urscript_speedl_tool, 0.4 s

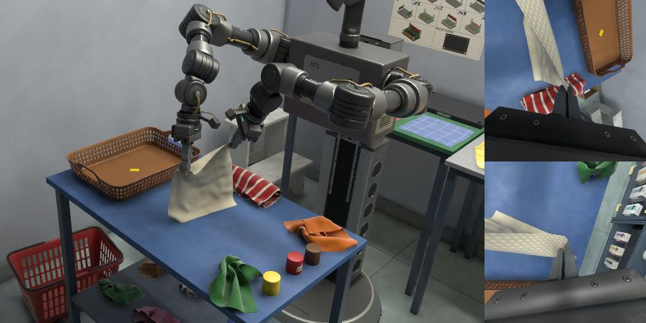R -111 750 1383, -2 96 -28, -24 -28 -93, 2. L 24 737 1516, -39 88 28, -24 -39 89, 2. Base. Camera 947, 3 47 88, 100 -7 0

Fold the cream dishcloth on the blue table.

speedl(in_tool([0.126, 0.107, -0.034, -0.16, 0.20, -0.13]), a=5) # right
rq_move(255) # right
speedl(in_tool([-0.023, -0.101, -0.142, 0.01, -0.05, -0.08]), a=5) # left
rq_move(254) # left
set_base([0.000, 0.000, 0.000])
